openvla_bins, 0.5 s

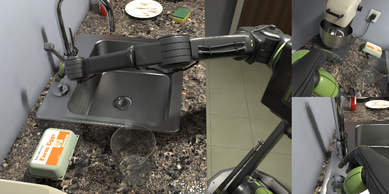R -312 -79 1030, -64 42 64, 28 -65 71, 20, tips 15 23 124, 15 71 125, 6 43 75, -10 40 66, -21 39 60. L 153 189 531, -33 -3 94, 86 -42 29, 96, tips 15 12 123, 21 -106 124, 4 -106 125, -13 -107 122, -28 -104 102. Camera 923, 0 -70 -72

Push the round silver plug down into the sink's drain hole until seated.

123 134 125 127 126 124 52 128 128 128 128 128 128 128 128 128 128 128 128 128 128 128 128 128 128 128 128 128 255 128 128 128 128 128 128 128 128 128 128 128 128 128 128 128
